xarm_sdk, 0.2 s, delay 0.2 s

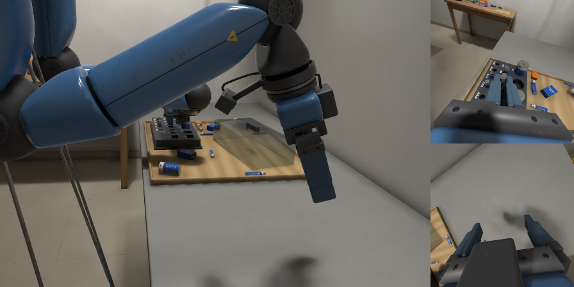R 472 -221 938, 42 -1 -91, -29 -95 -12, 94. L 343 406 860, -16 89 -43, 99 17 0, 13. Base. Camera 224 -622 1121, 23 92 -32, 97 -22 7
right.set_servo_cartesian([471.9, -221.0, 938.1, -172.4, -23.4, -19.8])
right.set_gripper_position(850)
left.set_servo_cartesian([343.2, 406.1, 860.5, -180.0, -64.8, 99.9])
left.set_gripper_position(116)
base.move(0.0, 0.0, 0.0)

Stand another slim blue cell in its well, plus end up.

right.set_servo_cartesian([472.0, -220.9, 938.4, -172.4, -23.4, -19.8])
left.set_servo_cartesian([345.3, 404.6, 855.4, -179.1, -65.2, 99.1])
left.set_gripper_position(0)
base.move(0.1, -0.1, 0.0)
